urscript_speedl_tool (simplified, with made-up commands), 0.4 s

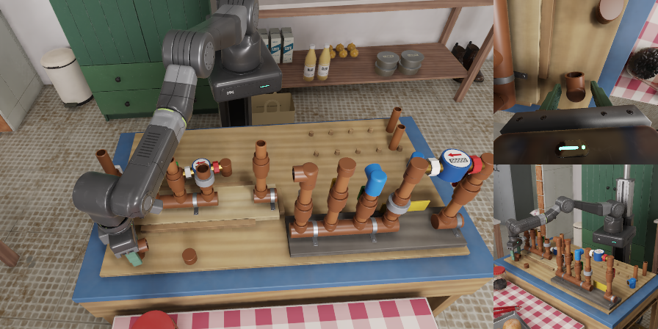R -293 719 373, 0 100 0, 36 0 -93, 57. Base. Camera 763, -3 75 66, 100 3 0

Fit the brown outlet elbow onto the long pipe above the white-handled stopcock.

speedl(in_tool([0.001, 0.000, -0.001, -0.01, -0.01, 0.00]), a=5)
rq_move(218)
set_base([0.000, 0.000, 0.000])
